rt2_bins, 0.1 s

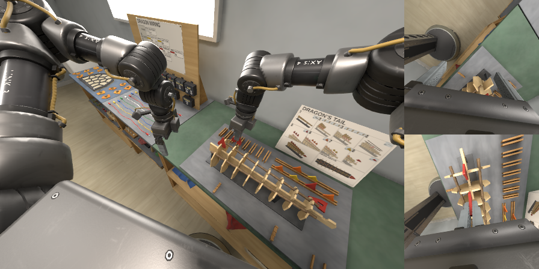R 533 17 300, 0 -1 -100, 94 -35 0, 5. L 400 262 322, 0 0 -100, 99 16 0, 110. Base. Camera 124 29 729, 63 23 -74, 34 -94 0

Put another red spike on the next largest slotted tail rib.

0 128 129 123 128 128 128 254 128 128 128 128 128 128 0 128 128 128
